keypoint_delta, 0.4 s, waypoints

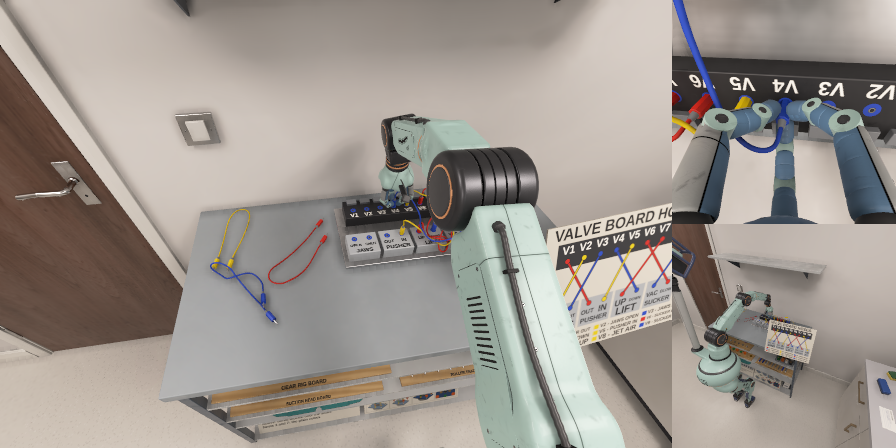R 175 595 645, 11 98 14, -93 5 37, 6, tips 0 -12 146, 9 6 145, -9 6 145. Base. Camera 1523, 0 73 68, 100 0 0

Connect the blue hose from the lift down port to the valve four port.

R500501501507500495493501501t500518489i480488484m521487483 B500500500
